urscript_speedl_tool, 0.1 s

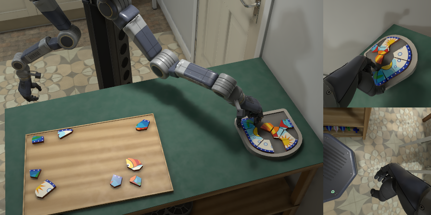R -676 1440 1432, 27 83 49, -40 56 -72, 32, tips 15 23 124, 21 70 125, 4 70 125, -12 70 122, -28 73 109. L 312 1124 950, 0 100 0, -98 0 -21, 35, tips 15 -12 124, 15 -81 125, 6 -44 74, -10 -41 65, -21 -39 59. Base. Camera 1984, -1 74 68, 100 2 0

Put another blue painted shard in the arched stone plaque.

speedl(in_tool([0.000, 0.000, 0.000, 0.00, 0.00, 0.00]), a=5) # right
rq_move(171) # right
set_thumb([0.000, 0.000, 0.000]) # right
set_index([0.000, 0.000, 0.000]) # right
set_middle([0.000, 0.000, 0.000]) # right
set_ring([0.000, 0.000, 0.000]) # right
set_little([0.000, 0.000, 0.000]) # right
speedl(in_tool([0.004, 0.030, -0.057, -0.01, 0.03, 0.04]), a=5) # left
rq_move(176) # left
set_thumb([-0.001, -0.025, 0.000]) # left
set_index([0.000, 0.026, 0.000]) # left
set_middle([0.000, 0.000, 0.000]) # left
set_ring([0.000, 0.000, 0.000]) # left
set_little([0.000, 0.000, 0.000]) # left
set_base([0.000, 0.000, 0.00])
